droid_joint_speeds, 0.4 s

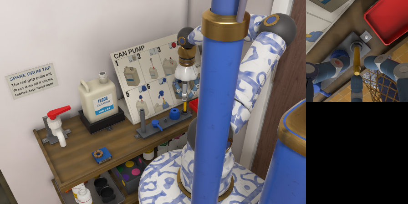R joints -90 -56 -103 111 119 -68 2, 401 -258 102, 0 0 -100, -99 -17 0, 24, tips 0 -20 147, 17 10 147, -17 10 147. Torso joints 520. Base. Camera -275 437 781, 64 -50 -59, -63 -77 -3

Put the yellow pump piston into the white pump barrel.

[-0.02, -0.03, -0.04, 0.01, -0.04, 0.03, 0.02, 0.84, 0.000, 0.003, 0.000, 0.000, 0.000, 0.000, 0.004, -0.001, 0.000, 0.000, 0.000, 0.000, 0.000]
